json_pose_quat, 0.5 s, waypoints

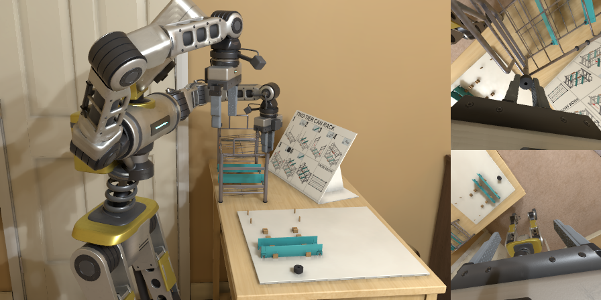R 326 -102 476, 0 0 -100, 0 -100 0, 110. L 302 494 218, 1 0 -100, 43 90 0, 24. Base. Camera 656 -1127 742, -29 91 -31, 95 31 1
{"right": {"position": [0.326, -0.102, 0.476], "rotation": [0.000, -1.000, 0.000, 0.000], "gripper": 0.110}, "left": {"position": [0.302, 0.494, 0.218], "rotation": [0.004, 0.220, 0.975, 0.000], "gripper": 0.024}, "base": [0.000, 0.000, 0.000]}

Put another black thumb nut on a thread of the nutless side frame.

{"right": {"position": [0.327, -0.101, 0.476]}, "left": {"position": [0.302, 0.493, 0.212], "rotation": [0.005, 0.221, 0.975, -0.003], "gripper": 0.014}}
